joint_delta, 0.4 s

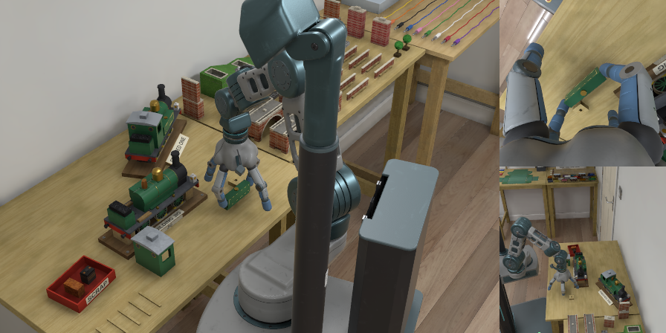R joints 107 -75 12 124 0 44 -16, 276 -327 42, 0 0 -100, 96 -28 0, 160, tips 0 -94 157, 52 0 159, 0 93 158, -50 0 159. Torso joints 576. Base. Camera -258 888 1121, 30 -74 -60, -93 -37 -1

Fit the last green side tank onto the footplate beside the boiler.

R470510402453501646520500t500501500i487500498m500500500r514500498 B500500500
